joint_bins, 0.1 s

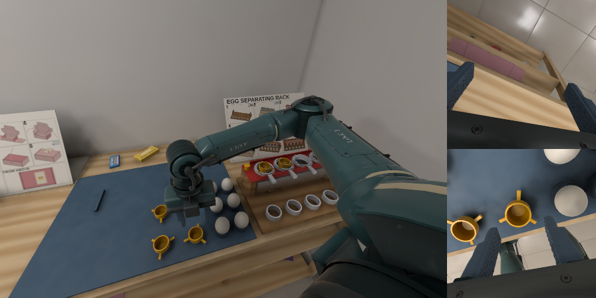R joints 92 37 -98 121 -92 83 102, 360 -106 101, -1 -1 -100, -32 -95 1, 54. L joints 47 103 -39 114 101 -94 15, 314 475 207, 0 0 -100, 0 100 0, 110. Torso joints 388. Base. Head -31 35. Camera 105 -44 512, 70 -41 -58, -51 -86 0

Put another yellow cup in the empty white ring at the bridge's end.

127 127 128 128 127 128 128 125 128 128 128 128 128 128 128 255 128 128 128 128 128 128
